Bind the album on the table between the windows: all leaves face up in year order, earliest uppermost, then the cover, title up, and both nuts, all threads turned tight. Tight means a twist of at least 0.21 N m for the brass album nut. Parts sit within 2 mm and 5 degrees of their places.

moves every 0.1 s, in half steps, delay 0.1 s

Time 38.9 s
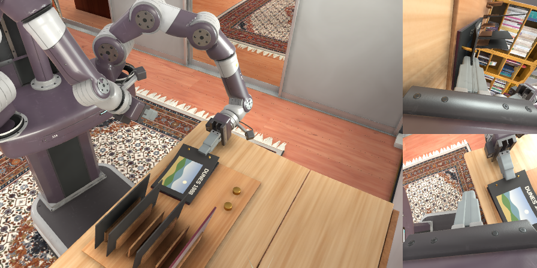C541 R467648440547571553575500434000e401551416 L502678432446526420487403477003e501605483

hold
hold
L498502500
L498502500500500500510
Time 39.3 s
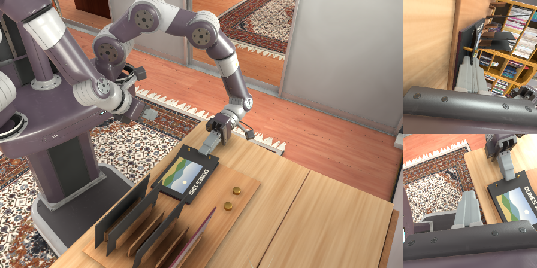C541 R467648440547571553575500434000e401551416 L502678432446528421487404475003e501604482

L498502500500500500507
hold
hold
hold
hold
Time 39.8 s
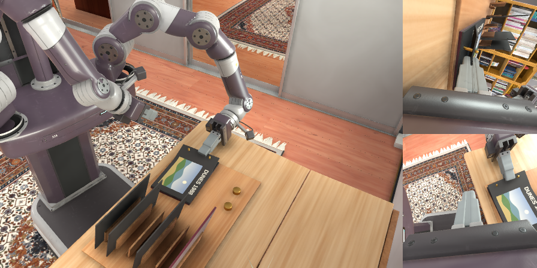C541 R467648440547571553575500434000e401551416 L502679432446528421487404475003e501604482

L500500502
L503500506
L506500515
L511498524
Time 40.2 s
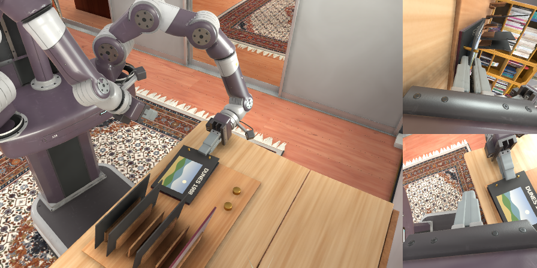C541 R467648440547571553575500434000e401551416 L502678432446528421487404475009e501604483

L514494528
L507476519496500501500
L495460503494500503500
L488466486
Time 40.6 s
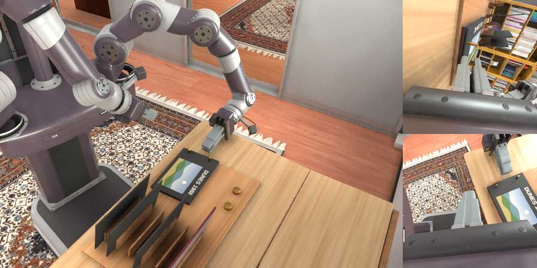C541 R467648440547571553575500434000e401551416 L505676437446527420488404476009e502603486

L483482477498500502500
L488494482
hold
hold
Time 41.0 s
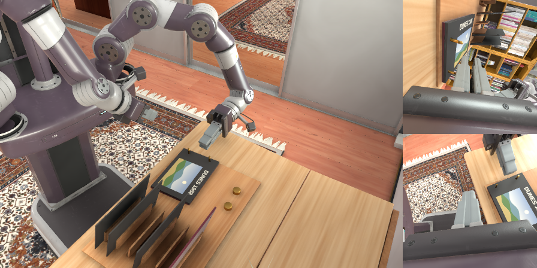C541 R467648440547571553575500434000e401551416 L502671434446524420489403478009e500600484

hold
L494494497495502493516
L489486492489504488500
L480476487484504482500
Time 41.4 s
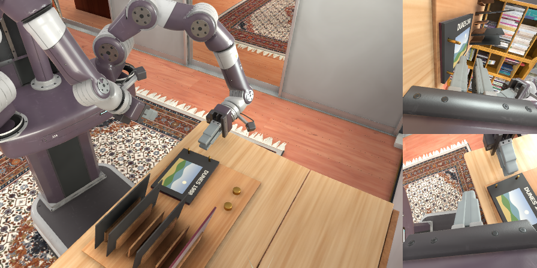C541 R467648440547571553575500434000e401551416 L502670433446524420486403481025e500599484

L476466485479504475500
L472462482476506470500
L472462482476506470500
L472466480475506472500
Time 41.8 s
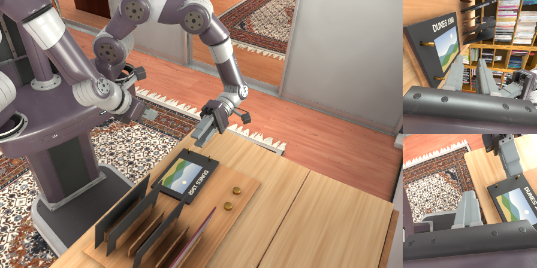C541 R467648440547571553575500434000e401551416 L497663430447522418467406496025e496593483

L471470478475506472500
L470478472476508470500
L468486467476506470500
L469496463475506472500
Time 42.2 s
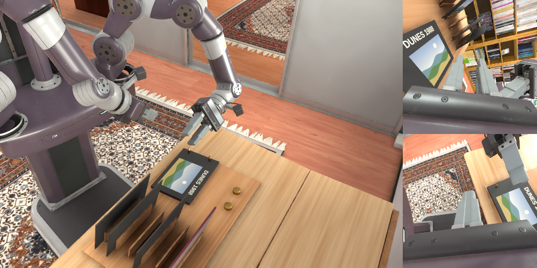C541 R467648440547571553575500434000e401551416 L491657424447519417448416514025e491588480

L467504461475506472500
L467506459476506470500
L465506459478506471500
L467506457477506473500
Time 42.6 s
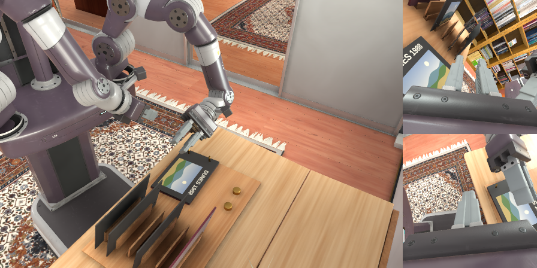C541 R467648440547571553575500434000e402551416 L484657416447515417433432530025e488588474

L467506457475506472500
L467508459476506470500
L465510457476506470500
L461520448477504475500
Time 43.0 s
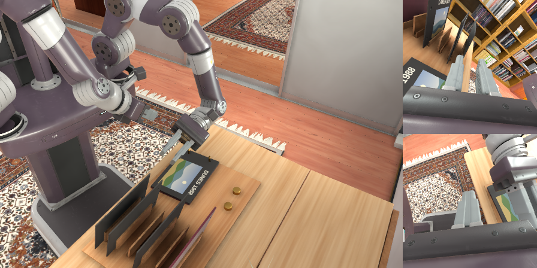C541 R467648440547571553575500434000e401551416 L478659407446513417423454543025e485590468

L459532444481504477500
L466534453488502484500
L476528467493502491500
L488516484497500495500
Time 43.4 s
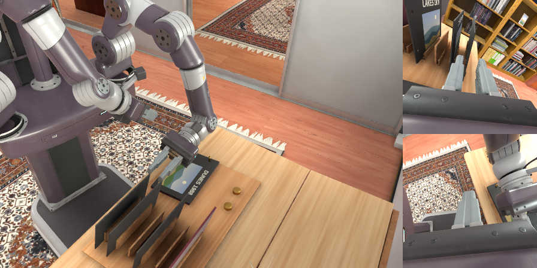C541 R467648440547571553575500434000e401551416 L470664396445510417419471550025e481596459

L497506495
L500502500
hold
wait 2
L490502486
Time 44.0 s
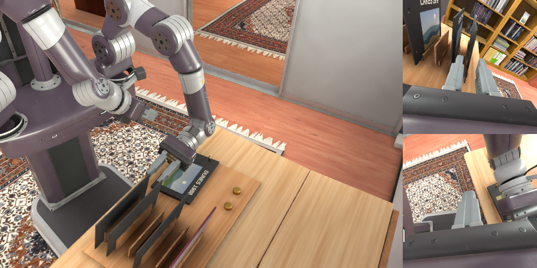C541 R467648440547571553575500434000e401551416 L470665395445510417418472550025e481598458

L481504475
L480504471500502498500
L481504473
L488502482
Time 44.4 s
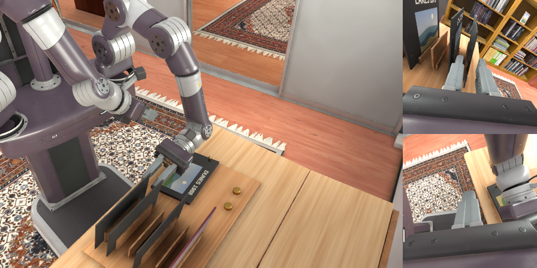C541 R467648440547571553575500434000e401551416 L467666390445510417418473551025e479598455

hold
hold
L500502502500500500475
hold
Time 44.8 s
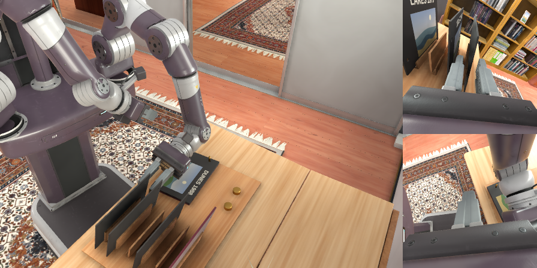C541 R467648440547571553575500434000e401551416 L466666388445511417419473551025e478598453

hold
hold
hold
hold
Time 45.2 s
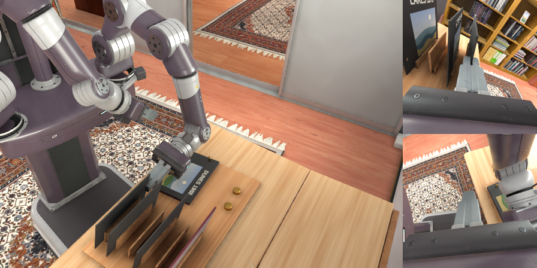C541 R467648440547571553575500434000e401551416 L466666388444510418419473551003e478598453

L507488507
L518472517
L534462535
L545460555
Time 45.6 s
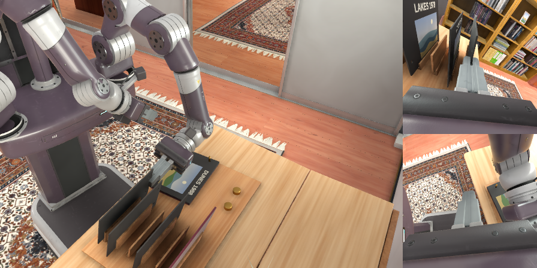C541 R467648440547571553575500434000e401551416 L468662391445511417418473551003e478596455

L553470572
L554482580
L555490584
L557492586
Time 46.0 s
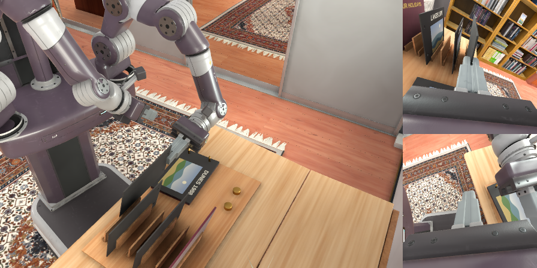C541 R467648440547571553575500434000e401551416 L479656406445511417418473551003e483591466

L555494586
L553494584500502502500
L545498569505500509500
L535506551510498517500
